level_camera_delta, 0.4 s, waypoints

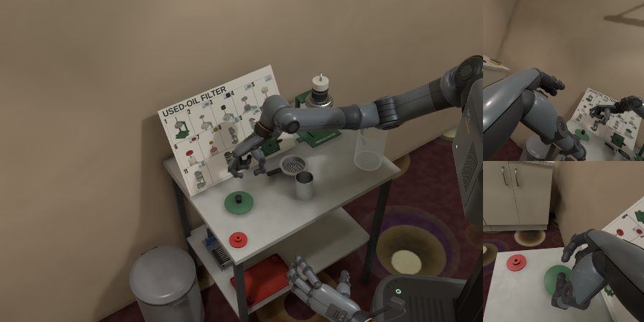R -42 1116 1031, 7 91 -40, -100 8 0, 17, tips 17 23 107, 26 70 109, 6 44 74, -13 41 67. L 123 987 617, -8 31 95, 93 38 -4, 96, tips 17 13 122, 29 -106 123, 6 -107 125, -18 -107 121. Base. Camera 1978, -4 71 70, 100 6 0

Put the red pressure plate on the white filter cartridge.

R456588379497493499501t500500500i500500500m500500500r500500500 L500500500500500500500 B500500500
